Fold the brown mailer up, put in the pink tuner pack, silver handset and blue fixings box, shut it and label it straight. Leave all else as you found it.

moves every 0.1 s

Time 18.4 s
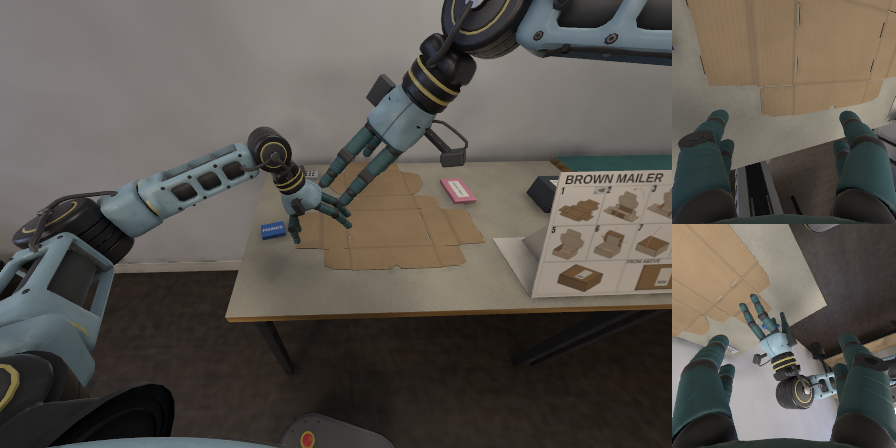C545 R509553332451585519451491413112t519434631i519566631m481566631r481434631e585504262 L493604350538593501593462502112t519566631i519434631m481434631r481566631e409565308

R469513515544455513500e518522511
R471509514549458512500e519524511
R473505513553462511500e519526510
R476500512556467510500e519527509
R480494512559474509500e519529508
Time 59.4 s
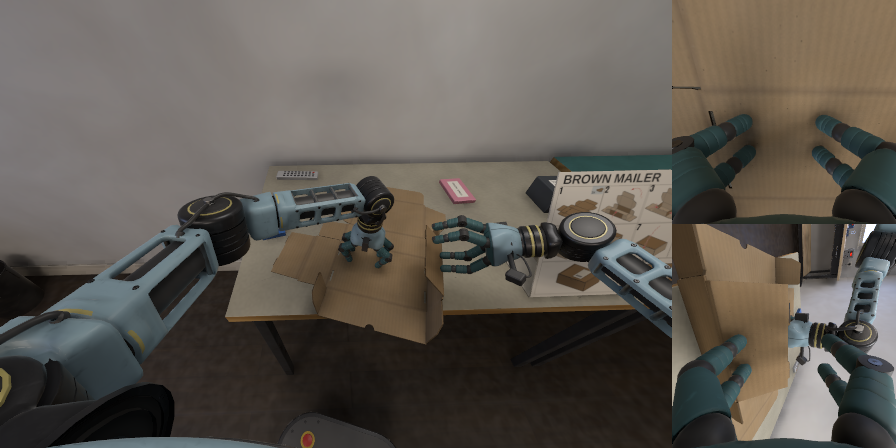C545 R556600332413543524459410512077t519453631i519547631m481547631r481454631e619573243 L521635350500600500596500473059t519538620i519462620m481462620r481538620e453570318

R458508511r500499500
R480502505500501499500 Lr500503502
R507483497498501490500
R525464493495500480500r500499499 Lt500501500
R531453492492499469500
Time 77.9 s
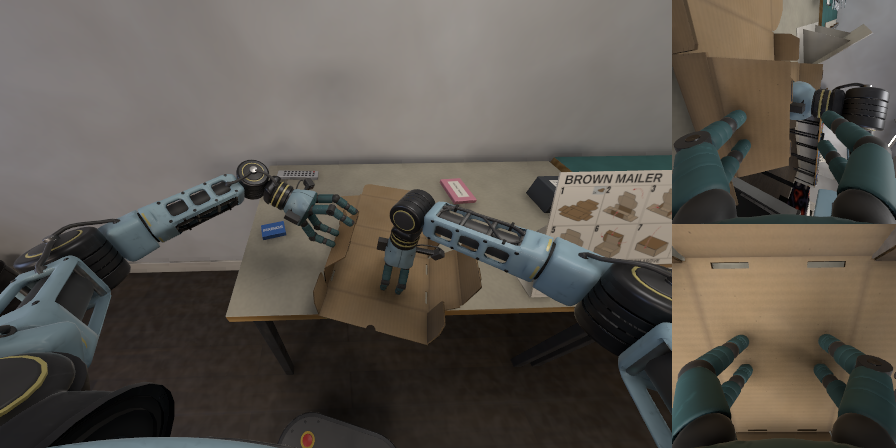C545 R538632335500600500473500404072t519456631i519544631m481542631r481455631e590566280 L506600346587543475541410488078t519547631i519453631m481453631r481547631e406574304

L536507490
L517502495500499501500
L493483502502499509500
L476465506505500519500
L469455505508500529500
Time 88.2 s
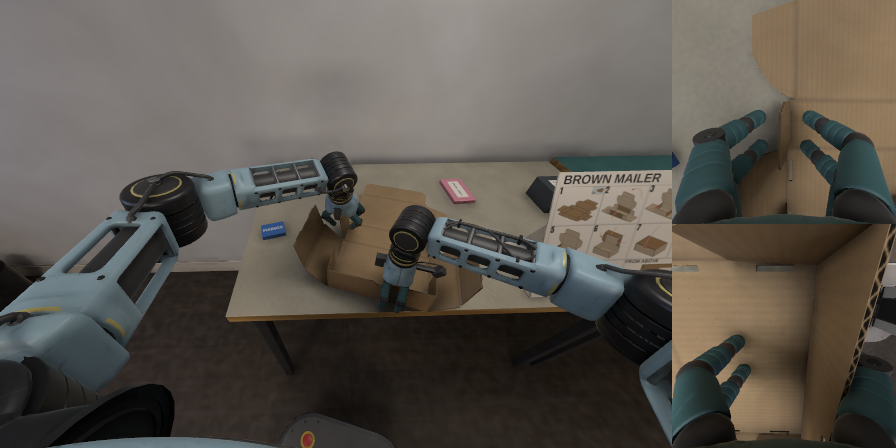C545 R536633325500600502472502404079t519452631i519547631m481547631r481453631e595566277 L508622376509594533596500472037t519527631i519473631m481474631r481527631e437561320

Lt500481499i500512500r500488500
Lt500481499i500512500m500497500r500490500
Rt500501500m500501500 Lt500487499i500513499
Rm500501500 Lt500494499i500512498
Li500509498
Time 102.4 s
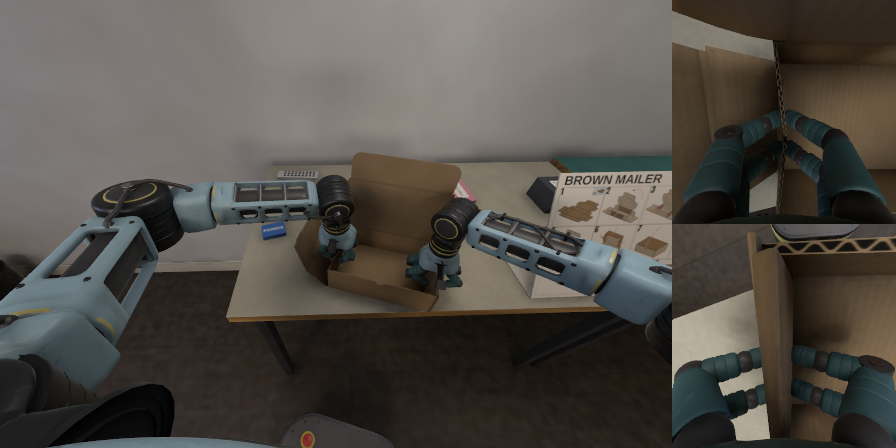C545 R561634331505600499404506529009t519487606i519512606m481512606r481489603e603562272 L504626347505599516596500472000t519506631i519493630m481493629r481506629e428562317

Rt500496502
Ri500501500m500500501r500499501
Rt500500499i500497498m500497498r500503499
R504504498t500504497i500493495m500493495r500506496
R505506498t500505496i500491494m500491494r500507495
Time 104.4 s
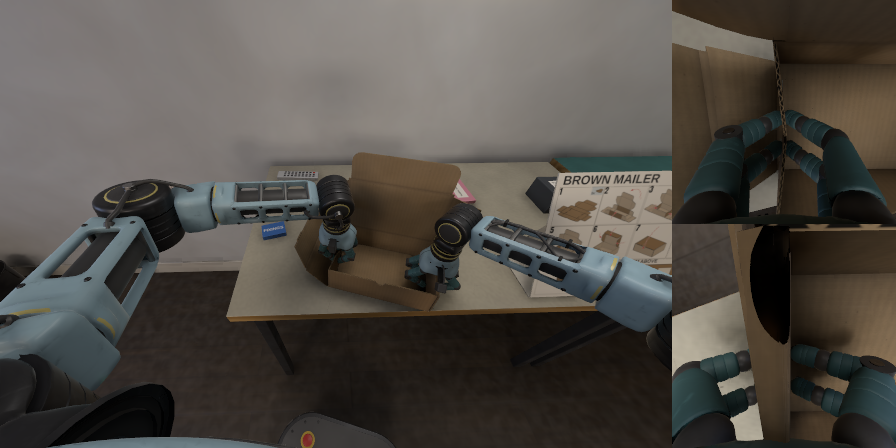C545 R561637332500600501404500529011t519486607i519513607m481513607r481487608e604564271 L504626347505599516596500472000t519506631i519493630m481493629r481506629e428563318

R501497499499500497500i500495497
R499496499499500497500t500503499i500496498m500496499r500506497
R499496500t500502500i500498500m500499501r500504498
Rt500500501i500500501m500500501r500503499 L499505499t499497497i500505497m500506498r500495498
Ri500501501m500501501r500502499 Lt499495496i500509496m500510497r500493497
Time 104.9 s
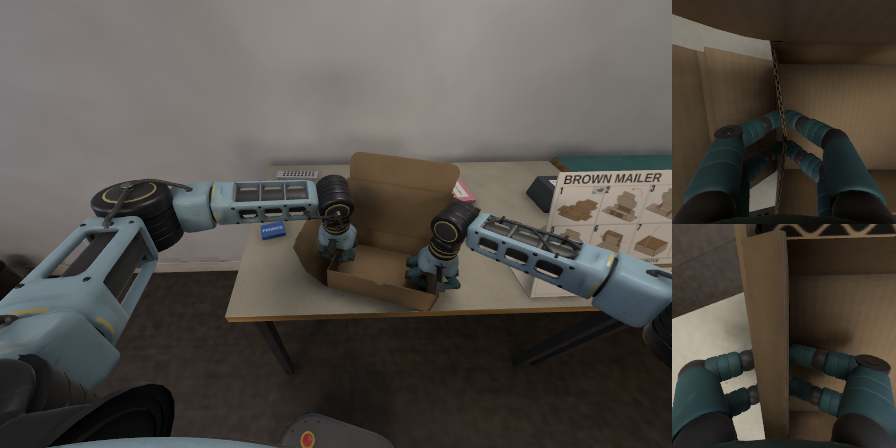C545 R561636331504600499404504528006t519488608i519511607m481511607r481489608e603564271 L503626347505599516596500472000t519507631i519493630m481493629r481507629e427562317

Rm500501501r500501499 Lt499493494i500512494m500514495r500489496
Rt500499500i500501500m500502501 Lt499489493i500516492r500486494
Rr500501499 Lt499487494m500516493r500485494
R499499499r500501499 Lt499484494i500516492m500517491r500484493
Rt500501500m500499500r500501500
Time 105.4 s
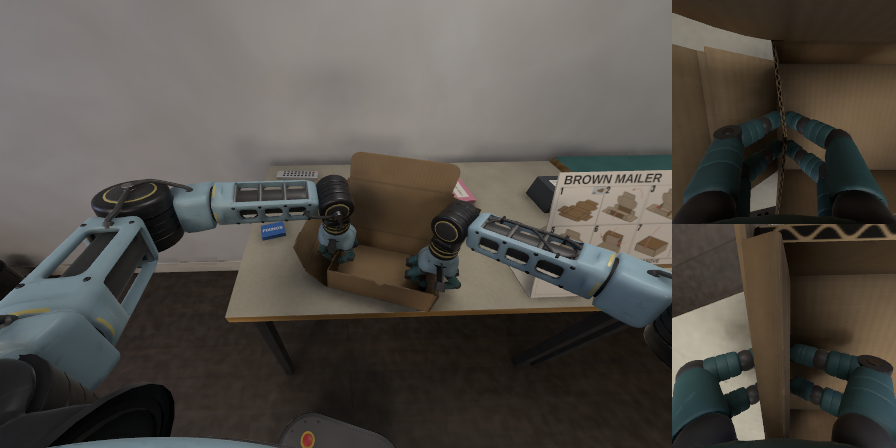C545 R561636331504600499404504528010t519486608i519512608m481513608r481488609e603563271 L503626347505599516596500472000t518506630i519493629m481493630r481507630e428562317

R499498499500500499500t500499500i500501500m500500499r500499500
R499498500t500497500i500503500m500503500r500497500
R499492500499500499500t500493500i500507500m500507500r500492499
R500476500t500493500i500508500m500508500r500491499
R500459499t500496500i500508500m500508500r500494499
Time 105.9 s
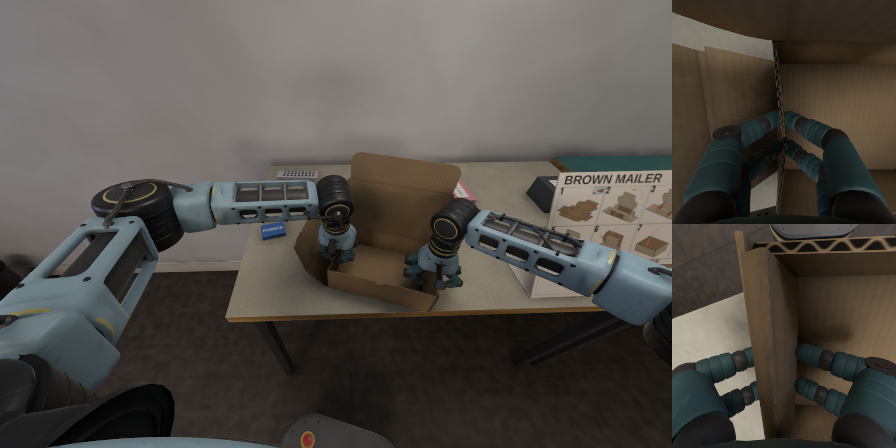C545 R560635331505600499404505528019t519482609i519517608m481518608r481483609e603562271 L503626347505599516596500472000t518505630i519492630m481493630r481507630e428562317

R500448499r500498500
R496449501i500504500m500504500e500477503
R483459507501500503500i500500501m500500501
R468472514501500505500i500498501m500498501
R457485516
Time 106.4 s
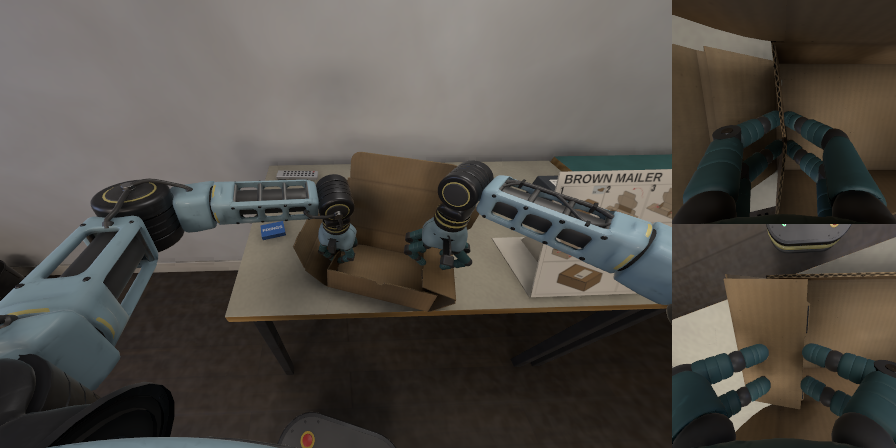C545 R556614333502600500404502529028t519479609i519523609m481523609r481479609e602554273 L503626347505599516596500472000t518505630i519492630m481493630r481507630e427562317

R457493514i500498500m500498500
R470497508
R485499503m500499500
hold
hold
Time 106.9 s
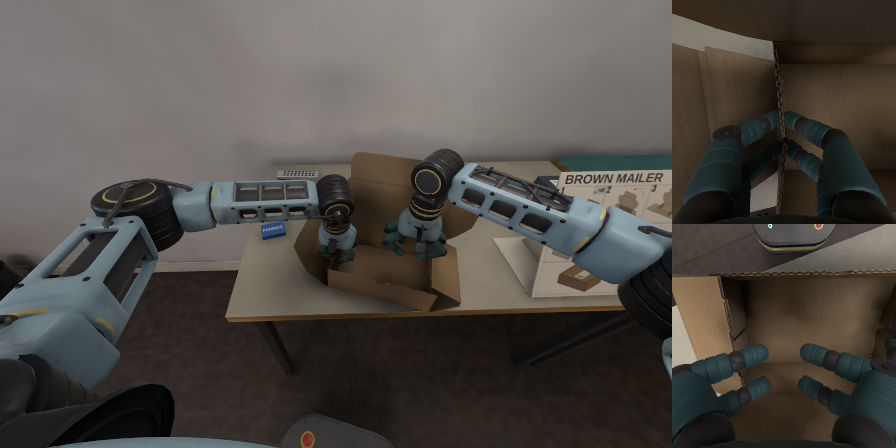C545 R545612337501600499404501529026t519479609i519522609m481521609r481479609e594554279 L503626346505599516596500472000t518505630i519492630m481493630r481507630e428562317

hold
R511488494504499512500t500497500i500502500m500502500r500497500
R522478490507498523500t500493503i500506503m500506503r500494503
R530473487510499533500t500494503r500494503e558508451
R532479488510499536500i500504502e552514446
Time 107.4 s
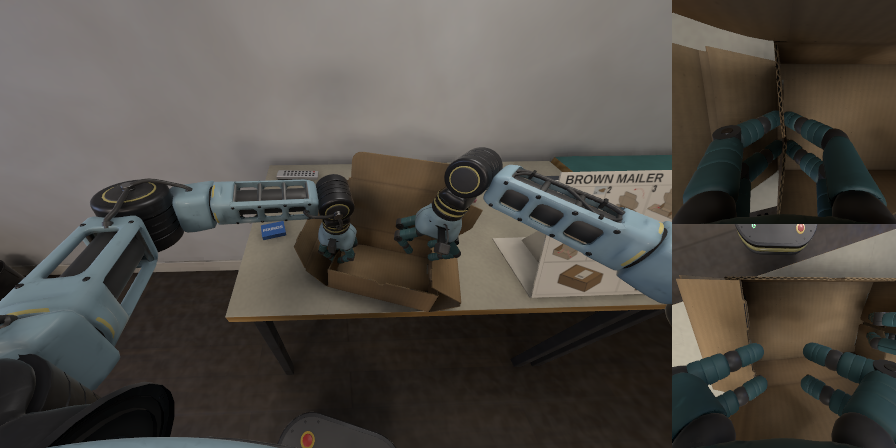C545 R550607334480598506406480527036t519474611i519526611m481525611r481475611e606556269 L503625346505599516596500472000t518505630i519492630m481493630r481507630e428562317

R532494490510500537500e543521445
R533510491509500536500m500501500e533528446
R536526490509500535500e524531450
R539535490508500532500
R541541489507501525500
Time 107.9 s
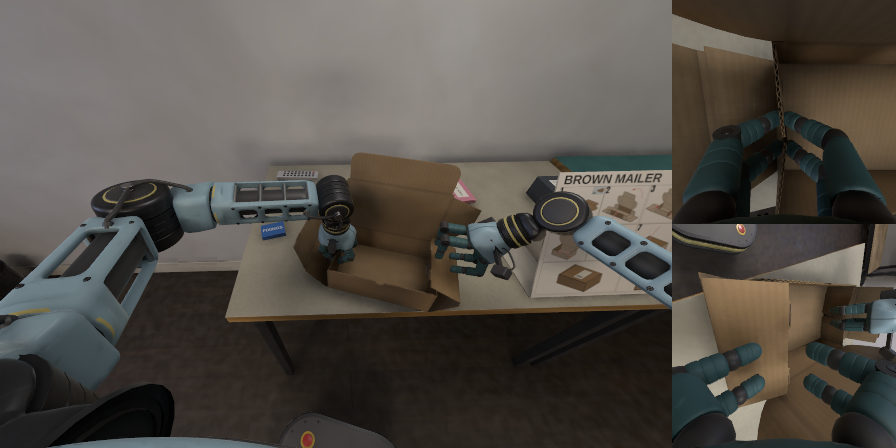C545 R561609331438577517426436521038t519473612i519527612m481527612r481473612e620567247 L503626347505599516596500472000t518505630i519492630m481493630r481507630e427562317

R536540490506501518500
R512527496
R483512504
R461503510500499501500t500499501
R453502511499499499500e490504521
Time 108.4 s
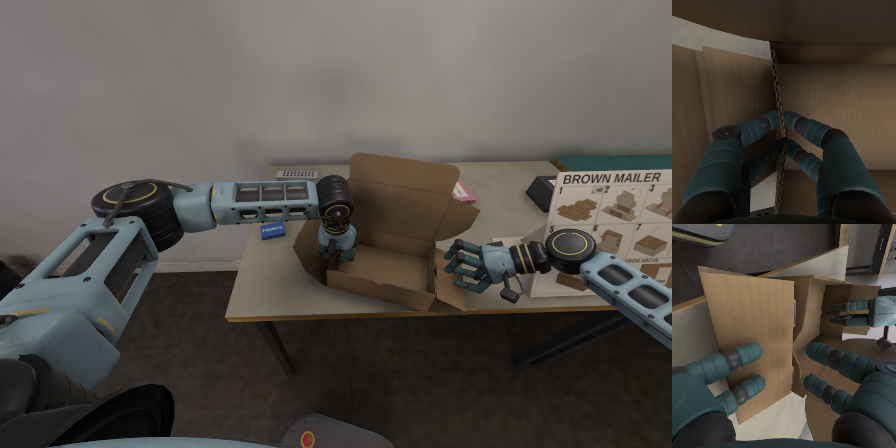C545 R565621330424561522441421516038t519473611i519527612m481527612r481473611e619573244 L503626347505599516596500472000t518505630i519492630m481493630r481507630e427562317

R462504509498500494500r500498501
R475503506497500488500t500499501
R488501503496500482500
R494499501494500478500
R498499500494500476500
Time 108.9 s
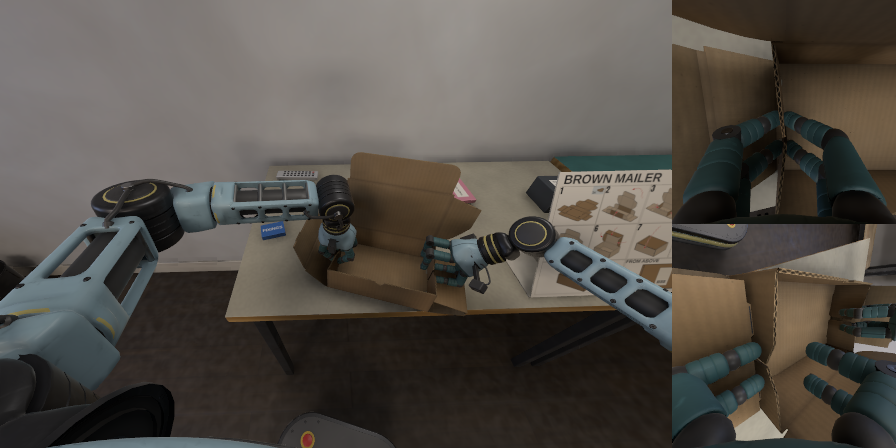C545 R556622333436575518428433520039t519472612i519527612m481527612r481472612e616570251 L503626347505599516596500472000t518505630i519492630m481493630r481507630e427562317

R499499500493500474500
R500501500494500474500r500500499
R499503500493500474500
R499508500494500475500
R499512500494500475500t500500499e479488529
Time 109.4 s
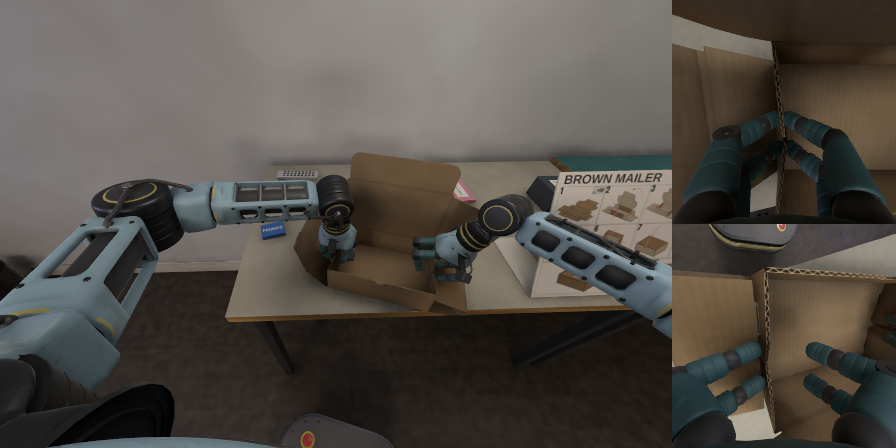C545 R556623332464593510411462525039t519472612i519527612m481527612r481473612e612564261 L503626347505599516596500472000t518505630i519492630m481493630r481507630e428562317

R499518500495500479500
R499521499496501483500
R500517499497500490500
Rr500499501
R500503499t500499501
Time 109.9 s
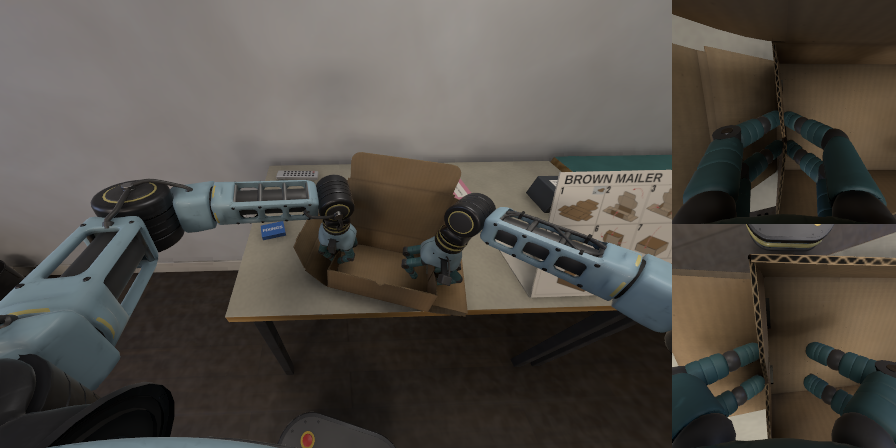C545 R557630332488599503404488527038t519473611i519527612m481527612r481473611e606563268 L503626346505599516596500472000t518505630i519492630m481493630r481507630e428562317

hold
hold
hold
hold
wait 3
R502502499500501498500t500509497i500491497m500491497r500509497
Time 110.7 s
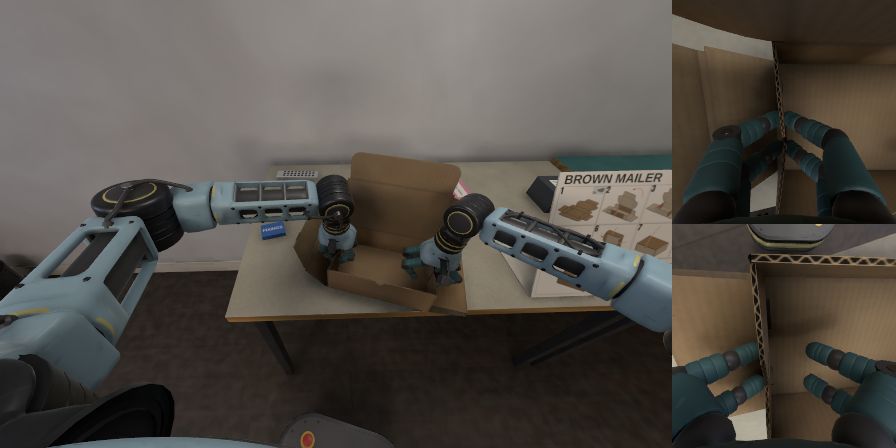C545 R557630332489599503404488527038t519473612i519527612m481527612r481473612e606563268 L503626347505599516596500472000t518505630i519492630m481493630r481507630e428562317

R503504498499501496500
R504505498499500494500t500508498i500492498m500491498r500509498
R504505498498500493500t500500499i500494499m500494499r500506499
R505505498498500493500t500501499i500499499m500499499r500501499
R505505498498500493500t500507496i500490494m500490494r500510494
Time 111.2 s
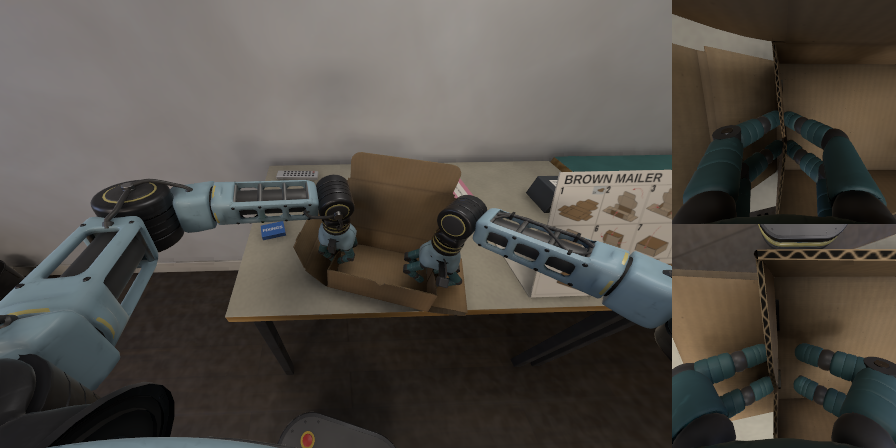C545 R559633331498600501404497527019t519482608i519517609m481517609r481483609e604562270 L503626347505599516596500472000t518505630i519492630m481493630r481507630e428562317

R505505498499500494500t500514491i500482486m500483486r500517486
R505505498499500494500t500516488i500479481m500479481r500521481
R506505498499500495500t500511492i500485489m500486489r500515489
R507505498t500507496i500494499m500491497r500509497
Rt500504499i500498503m500495501r500505501
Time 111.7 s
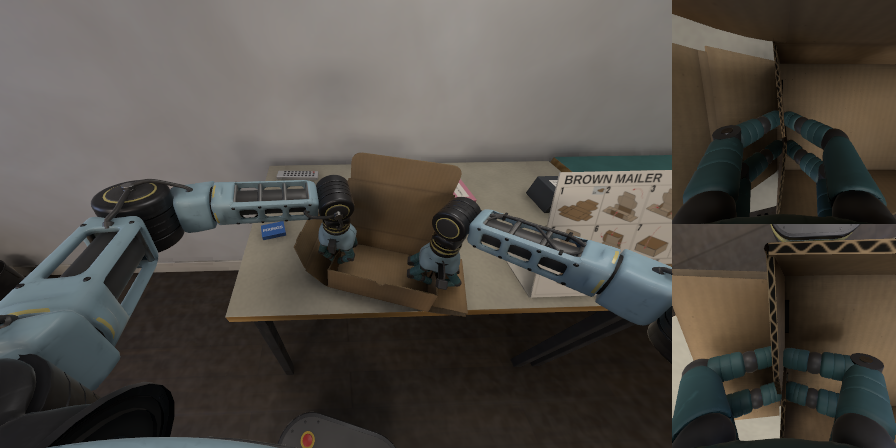C545 R561634331505600500404504527000t519492605i519505601m481507602r481494603e603562271 L504626347505599516596500472000t518505630i519492630m481493630r481507630e428562317

Rt500501500i500501504m500498502r500501502
Rt500499501i500503505m500500503r500499503
R503506499499500500500t500499501i500503504m500502503r500498502
Rt500498502i500503503m500502503r500498502
Rt500497503m500502502
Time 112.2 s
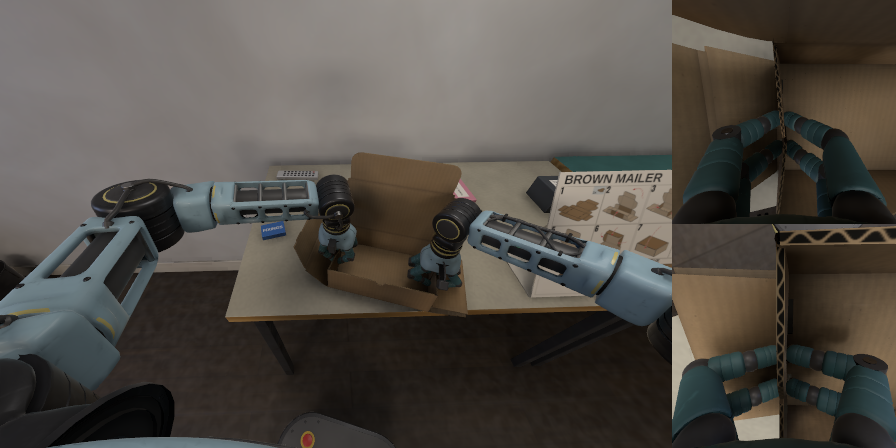C545 R562635331505600499404505527001t519491606i519509606m481509606r481491606e603563271 L503626347505599516596500472000t518505630i519492630m481493630r481507630e428562317

Ri500502502m500502502r500498502
Rt500499502i500500501m500501501r500499502
Ri500500501
Rm500500501
hold
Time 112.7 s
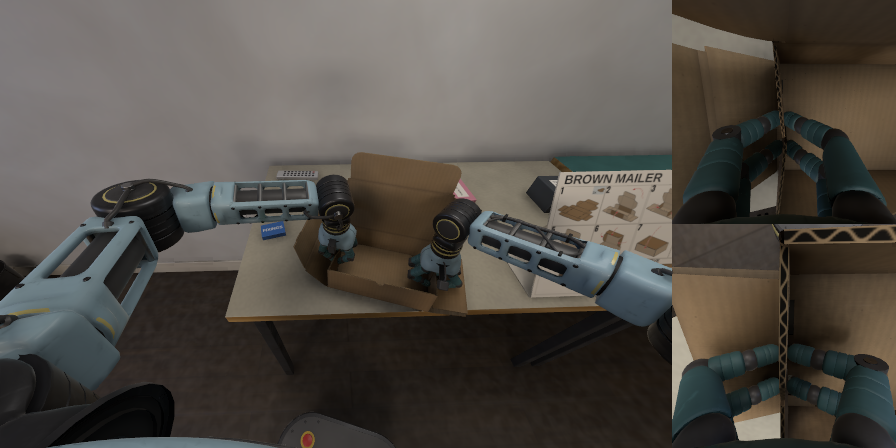C545 R562635331505600499404505527004t519490608i519510608m481510608r481490608e603563271 L503626347505599516596500472000t518505630i519492630m481493630r481507630e428562317

Rt500499501
R499499499t500495502i500505502m500505502r500495502
R498498500t500487503i500512503m500512503r500488503
Rt500484503i500516503m500516503r500484503
R498495500t500486503i500513502m500513502
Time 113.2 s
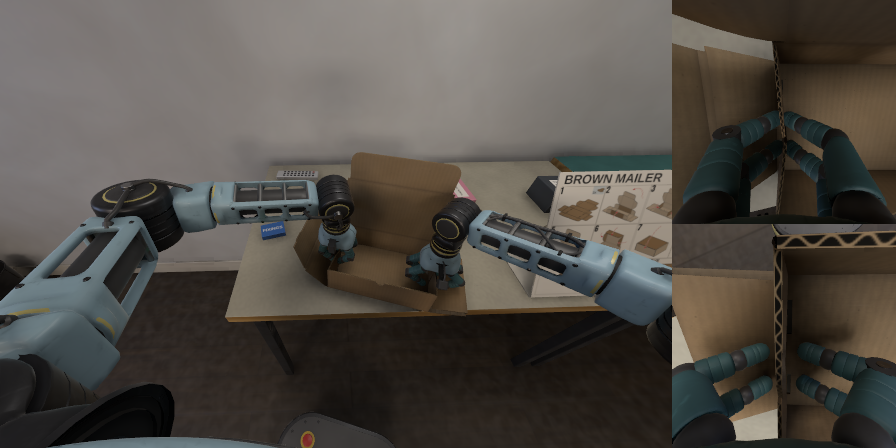C545 R561634331505600499404505527028t519478610i519522611m481522611r481478611e603562271 L503626347505599516596500472000t518505630i519492630m481493630r481507630e428562317

R499485500t500489502r500492501
R500472499t500492501
R501457499
R502446499500500501500t500499500e508476495
R505438498502500507500t500500499e515475488
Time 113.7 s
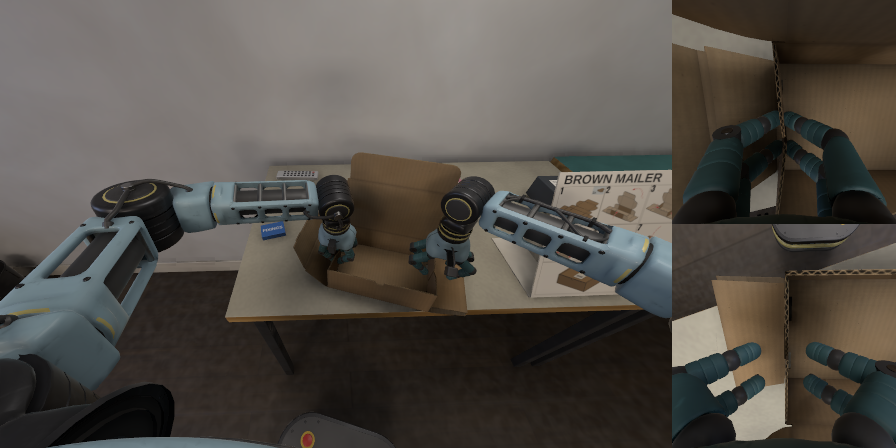C545 R562620331504600499404504527039t519472612i519527612m481527612r481473611e605558270 L503626346505599516596500472000t518505630i519492630m481493630r481507630e428563317

R507438498503500512500t500500499e519478483
R506456498503500511500t500501500
Rt500500501
R501493499
hold
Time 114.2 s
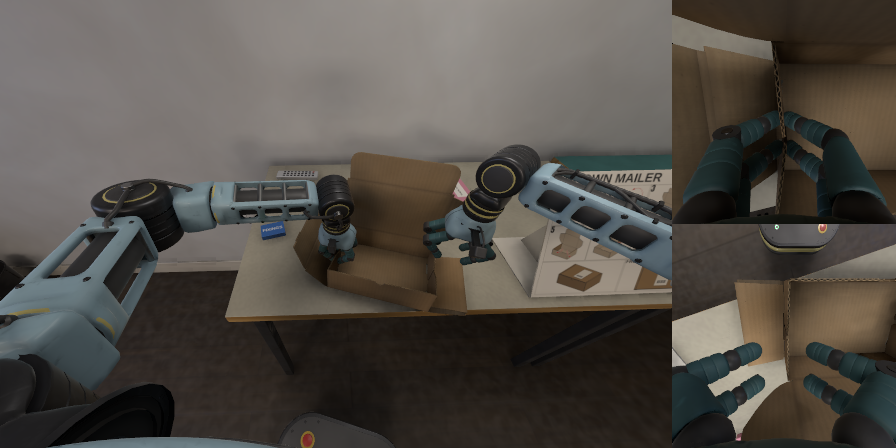C545 R563606330493600503404493527038t519473612i519527612m481527612r481473611e610552265 L503626347505599516596500472000t518505630i519492630m481493630r481507630e427562317

hold
R502501499
R518507494500500502500
R537515489501500504500
R552520485501500505500
R555524483501500505500
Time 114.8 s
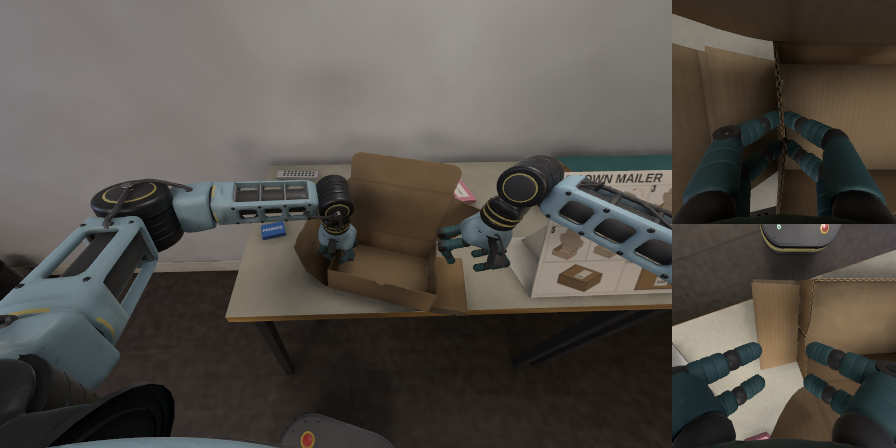C545 R573609327490599503404489527038t519473612i519527612m481527612r481473611e615554258 L503626346505599516596500472000t518505630i519492630m481493630r481507630e428562317

R544533487
R529544491500500502500e508513484
R515548495
R507543497
R503531498
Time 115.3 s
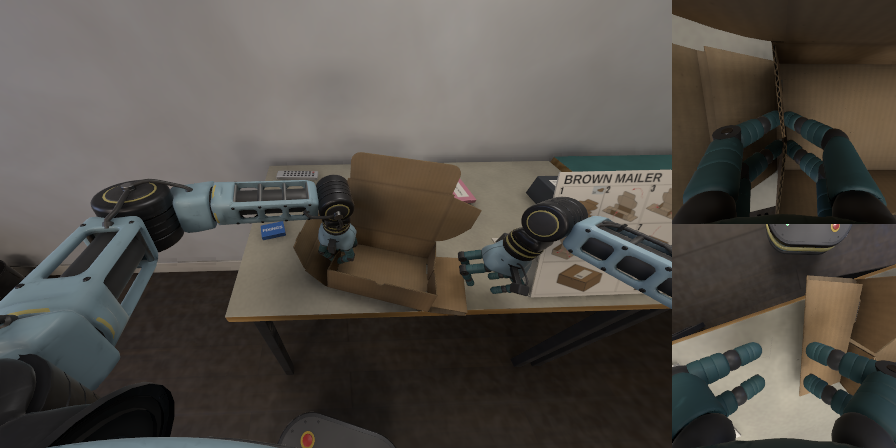C545 R585624324486599503405486527038t519473612i519527612m481527612r481473611e619560251 L503626347505599516596500472000t518505630i519492630m481493630r481507630e427562317

R501520499
R501513499
R501510499
R502510499
R502510499
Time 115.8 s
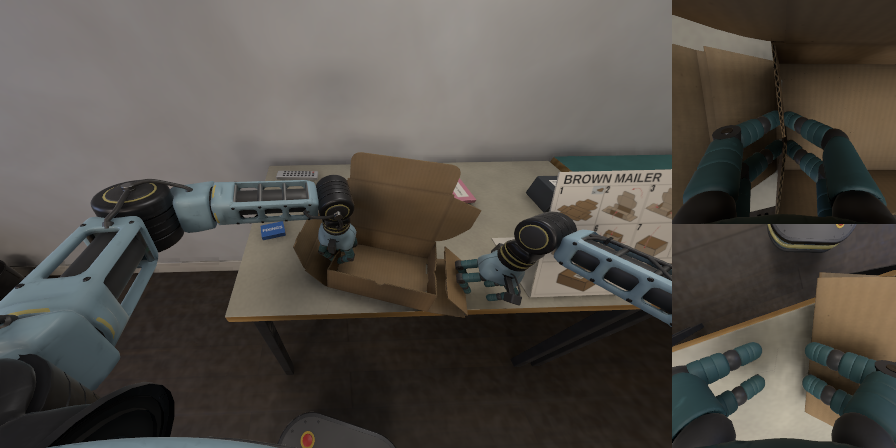C545 R586633323486599504405486527037t519473612i519526611m481526611r481473611e619562251 L503626347505599516596500472000t518505630i519492630m481493630r481507630e427562317

Rm500502501
Ri500502501
Rm500503501
hold
hold
R504493499502500505500i500503501m500503501
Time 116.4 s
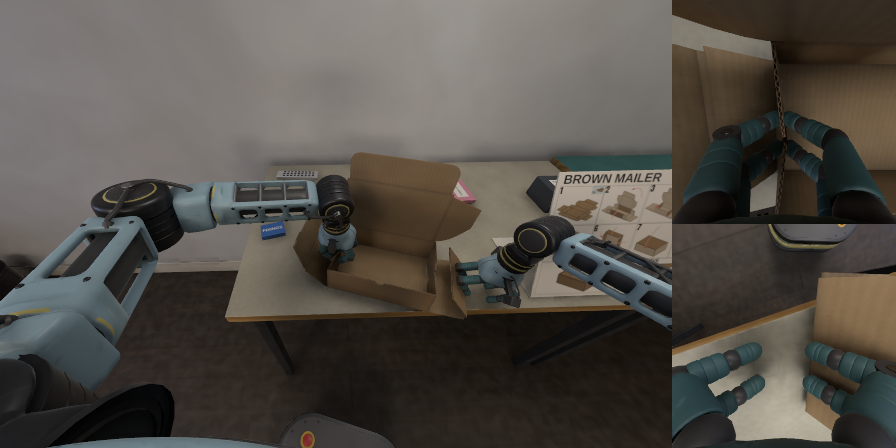C545 R587635323486599504405485527037t519473612i519527611m481526611r481473611e619563251 L503626347505599516596500472000t518505630i519492630m481493630r481507630e427562317

R509487497503500511500
R509482497506500521500i500502501
R505481498507500528500i500501500m500501500
R499481500509500532500i500500499m500500499
R495482502510500534500
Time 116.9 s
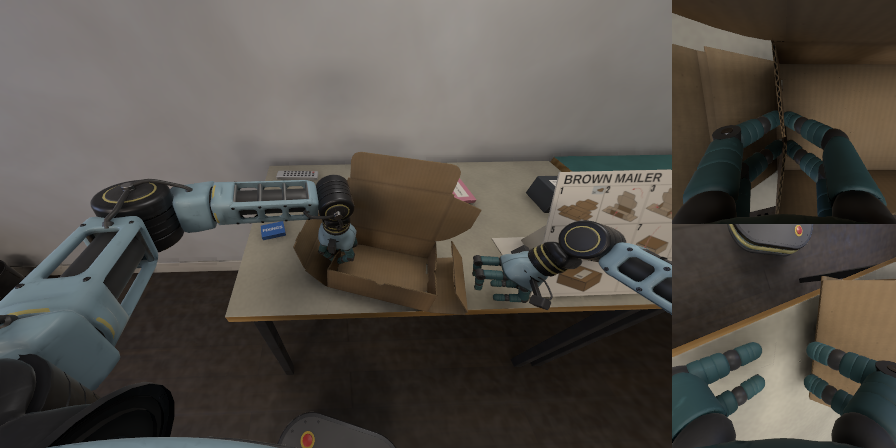C545 R588627323454588513415452524038t519473612i519528612m481527612r481473611e622563242 L503626347505599516596500472000t518505630i519492630m481493630r481507630e427562317

R490483503510501535500
R487485503509501533500e500512493
R490489503507501524500e499508497
R494494502504500513500
hold
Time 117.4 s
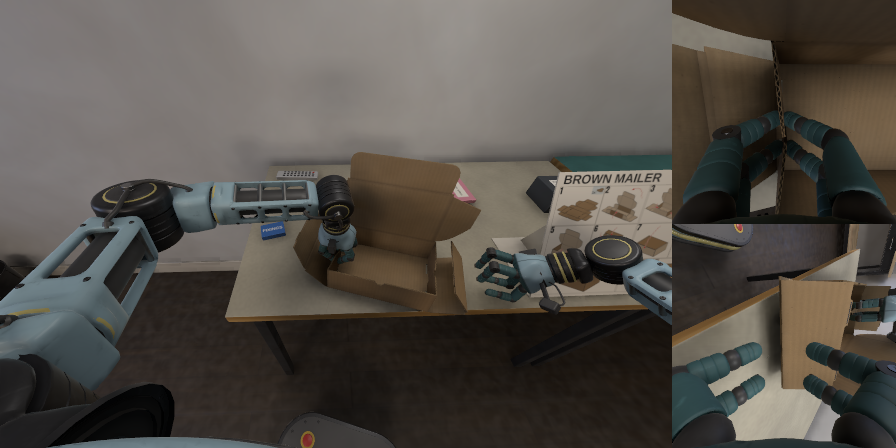C545 R584622324426564521438423518038t519473612i519527611m481527611r481473611e622567238 L503626347505599516596500472000t518505630i519492630m481493630r481507630e427562317

hold
hold
R499500499
hold
R498500499
R498500499
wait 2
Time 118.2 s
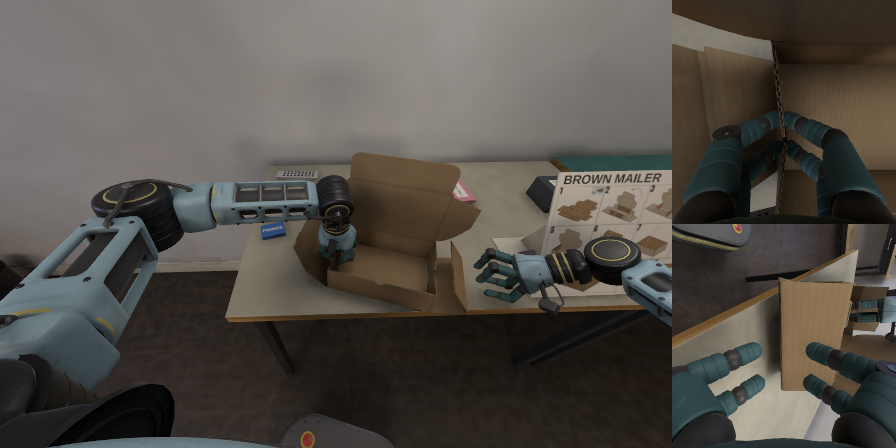C545 R584622324426564521438423518038t519473612i519527611m481527611r481473611e622568238 L503626347505599516596500472000t518505630i519492630m481493630r481507630e427562317

R500497500501500504500t500493505i500508506m500508506r500492506
R500494500502500509500t500485516i500514519m500514519r500486519
R500493499503500513500t500485518i500512518m500512518r500488518
R500493499504500514500t500491512i500509512m500509512r500491512
R500495500504500514500t500497504i500505505m500506505r500495505
